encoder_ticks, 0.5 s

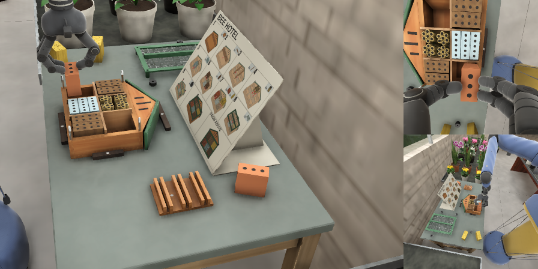R joints 96 55 -125 134 -65 -18 -6, 488 -294 144, 2 1 -100, -99 16 -1, 29, tips 0 -28 160, 15 23 161, -15 23 161. Torso joints 907. Base. Camera 282 -1409 754, 40 70 -60, 89 -45 7
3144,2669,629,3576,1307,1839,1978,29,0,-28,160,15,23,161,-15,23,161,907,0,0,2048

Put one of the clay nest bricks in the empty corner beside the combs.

3136,2667,630,3565,1310,1845,1970,14,0,-11,150,15,9,154,-15,9,154,908,0,0,2048
